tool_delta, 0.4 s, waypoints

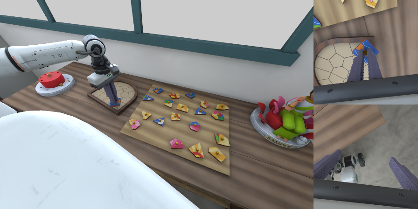R 443 310 -88, 0 100 0, 49 0 -87, 128. L -216 414 418, 0 100 -1, -47 0 -88, 10. Base. Head 36 47. Camera 495, 0 73 68, 100 0 0

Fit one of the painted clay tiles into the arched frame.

R500500500 L365476501500499552496 B500500500 E500500
